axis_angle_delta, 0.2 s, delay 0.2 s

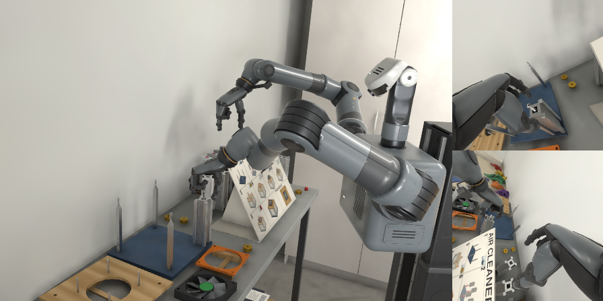R 472 -381 346, 1 0 -100, 88 47 1, 50, tips 17 -1 124, 27 88 125, 6 44 75, -13 40 67. L 544 -134 188, 7 -5 -100, -98 19 -8, 31, tips 17 -13 124, 26 -79 125, 6 -43 74, -13 -40 67. Base. Camera 515 1078 697, -3 -96 -29, -100 1 6

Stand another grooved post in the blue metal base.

right position: 2.3 0.1 -5.0; rotation: 0.00 0.00 1.00 16.7; gripper: 3.7; thumb: 0.0 1.1 0.0; index: 0.0 -0.7 0.0; middle: 0.0 0.0 0.0; ring: 0.0 0.0 0.0
left position: 0.0 -0.1 6.1; rotation: 0.75 0.50 -0.44 0.1; thumb: 0.0 0.0 0.0; index: 0.0 0.0 0.0; middle: 0.0 0.0 0.0; ring: 0.0 0.0 0.0
base: 0.0 0.0 0.0
